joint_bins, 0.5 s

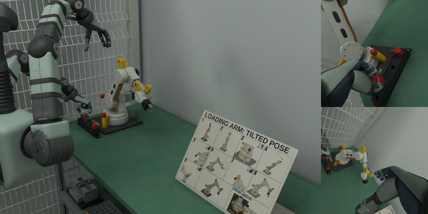R joints 169 -17 33 53 51 -72 -15, 469 14 1362, 0 0 -100, 100 0 0, 81, tips 13 -10 103, 18 89 104, 3 90 105, -11 90 102. L joints 128 25 -3 79 -18 -22 -44, 612 309 940, -1 0 -100, -86 50 1, 16, tips 13 -25 104, 20 -53 105, 6 -54 105, -9 -34 51. Torso joints 720. Base. Camera -455 -1053 1657, 72 58 -37, 62 -78 -1

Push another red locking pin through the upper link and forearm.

128 128 128 128 128 128 128 255 128 128 128 128 128 128 128 128 128 128 128 128 163 135 125 166 117 169 115 3 128 128 128 128 128 128 128 128 128 128 128 126 128 128 128 128
